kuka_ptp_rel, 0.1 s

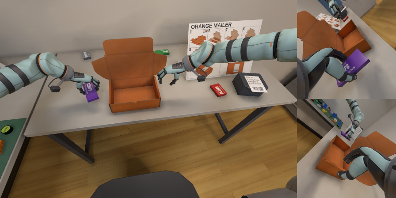R joints 93 62 -111 88 -21 35 84, 528 -161 138, 6 20 -98, 25 95 21, 35, tips 12 15 104, 18 64 106, 3 63 105. L joints 68 55 -70 75 -85 60 113, 559 192 100, 0 1 -100, -31 95 1, 45, tips 13 -10 104, 17 -67 105, 3 -68 105. Torso joints 288. Base. Head -8 49. Camera 113 -11 588, 59 -10 -80, -15 -99 1

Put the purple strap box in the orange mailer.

R: GRIP(35.8)
L: PTP_REL {A1 1.50, A2 -2.85, A3 -0.78, A4 -0.96, A5 -1.24, A6 -0.54, A7 2.67}
L: GRIP(30.3)
